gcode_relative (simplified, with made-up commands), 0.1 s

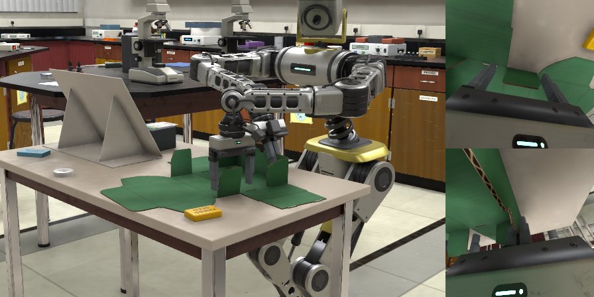R 350 178 49, 0 50 -87, -100 -1 -1, 3. L 538 234 38, 0 0 -100, 100 1 0, 94. Base. Camera 1382 1453 454, -54 -81 -22, -83 55 1

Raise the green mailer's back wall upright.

T1 G91 G1 X0.1 Y0.0 Z-5.6 A0.0 B0.0 C0.0 S0.4
T2 G91 G1 X-2.2 Y0.4 Z0.2
